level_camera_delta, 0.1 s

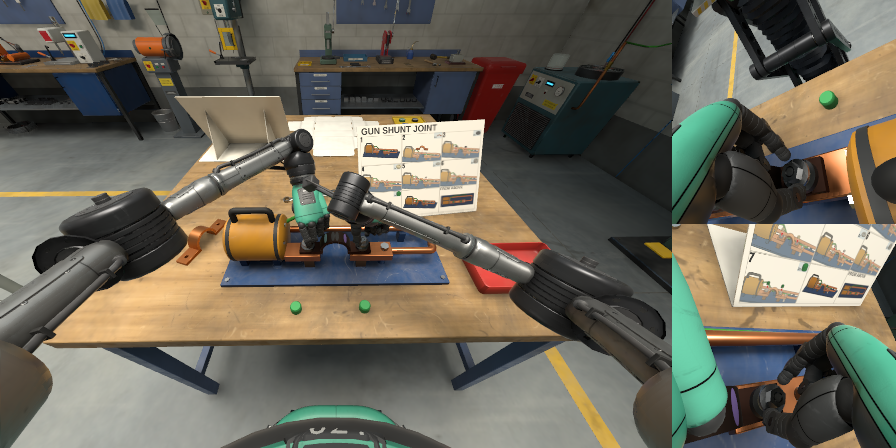R 68 418 377, -1 100 -1, 60 1 80, 14, tips 15 26 125, 15 67 125, 6 43 74, -10 41 65, -22 39 59. L -72 419 374, 0 100 0, -29 0 96, 14, tips 15 -27 124, 15 -67 126, 7 -43 73, -10 -41 64, -21 -39 58. Base. Head 0 42. Camera 521, 0 70 71, 100 0 0

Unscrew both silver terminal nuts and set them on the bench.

R500500499500512498499t500500500i500500499m500500500r500499501l500500500 L498499500500512502501t500500500i500500500m500499501r500500501l500500502 B500500500
